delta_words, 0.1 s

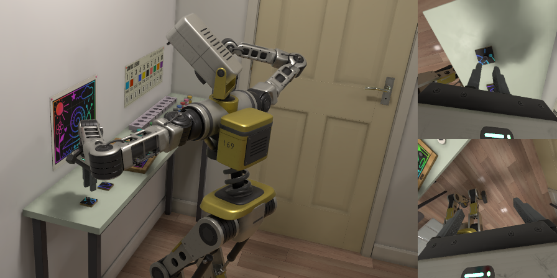R 119 648 1997, 0 100 0, 65 0 76, 110. L -333 841 1486, 1 100 1, -73 0 68, 26. Base. Camera 904, 3 39 92, 100 -9 0

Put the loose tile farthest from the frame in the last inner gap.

R right 0 L left 2 down 16 near 12 cw 3
